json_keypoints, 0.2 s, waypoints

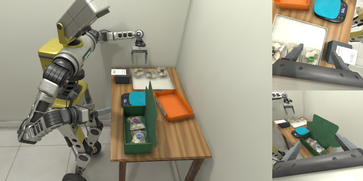R 276 -295 342, 59 75 -29, 79 -46 41, 110. L 342 429 162, 14 -43 -89, -96 -29 -1, 90. Base. Camera 506 -899 971, -10 77 -63, 98 18 7
{"right": {"points": [205.4, -384.9, 377.3, 225.1, -264.9, 315.4, 327.5, -324.6, 368.7]}, "left": {"points": [325.8, 480.7, 269.2, 289.4, 413.4, 161.6, 394.7, 445.3, 162.3]}, "base": [0.0, 0.0, 0.000]}

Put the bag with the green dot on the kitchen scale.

{"right": {"points": [205.5, -385.0, 377.2, 225.1, -264.9, 315.3, 327.6, -324.6, 368.6]}, "left": {"points": [325.9, 512.5, 248.0, 285.8, 456.5, 135.4, 391.1, 488.4, 135.8]}}
